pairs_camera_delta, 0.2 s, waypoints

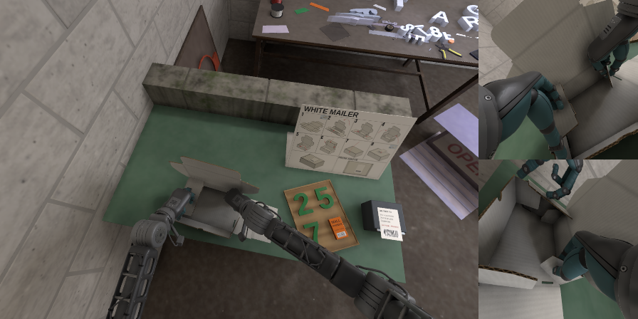R -20 174 837, 3 23 97, -75 -64 18, 0, tips 15 40 123, 17 52 126, 7 45 63, -10 43 55. L -189 161 779, 8 23 97, -33 92 -19, 60, tips -1 25 115, 21 -45 116, 4 -55 121, -10 -40 66. Base. Head -5 66. Camera 1738, 0 -41 -91

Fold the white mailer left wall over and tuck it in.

R: position x=+2 y=+13 z=+9 rotation rx=-1.0 ry=+0.4 rz=-0.4 thumb thumb_x=+5 thumb_y=+28 thumb_z=-14 index index_x=+6 index_y=-30 index_z=-17 middle middle_x=+0 middle_y=+0 middle_z=+0 ring ring_x=+0 ring_y=+0 ring_z=+0 | L: position x=-11 y=+27 z=+28 rotation rx=-7.5 ry=-4.0 rz=-1.5 grip=+10 thumb thumb_x=-1 thumb_y=+5 thumb_z=-3 index index_x=+2 index_y=-11 index_z=+6 middle middle_x=-2 middle_y=-9 middle_z=+5 ring ring_x=+0 ring_y=+0 ring_z=-1
